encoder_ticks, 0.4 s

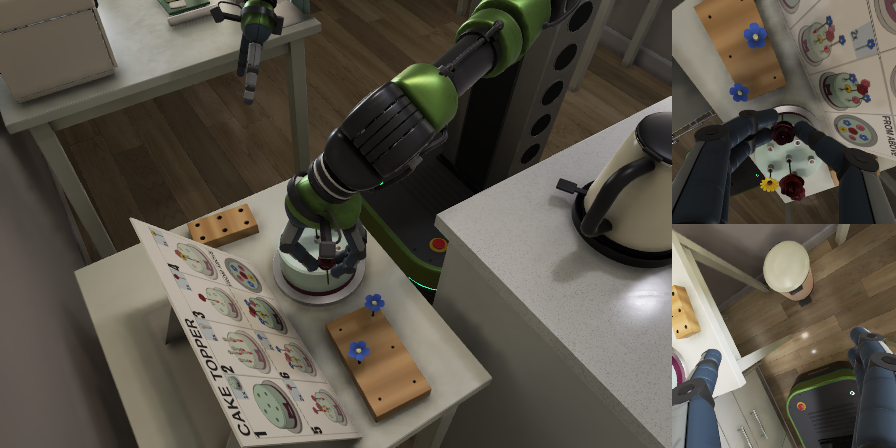R joints -3 -8 92 54 -54 90, 513 -112 108, 36 13 -92, -36 -89 -27, 126, tips 0 -75 146, 12 74 147, -12 74 147. L joints 19 19 72 32 -66 121, 617 353 139, 1 4 -100, 84 -54 -1, 18, tips 0 19 145, 12 -14 145, -12 -18 146. Torso joints 640. Base. Camera 830 725 730, -34 -55 -77, -85 53 0
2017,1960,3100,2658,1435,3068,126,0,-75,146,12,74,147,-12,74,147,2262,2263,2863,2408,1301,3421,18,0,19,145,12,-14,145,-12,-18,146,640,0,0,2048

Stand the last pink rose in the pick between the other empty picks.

2017,1961,3099,2658,1435,3068,126,0,-75,146,12,74,147,-12,74,147,2244,2276,2873,2466,1166,3264,3,0,14,143,12,-15,145,-12,-11,144,640,0,0,2048
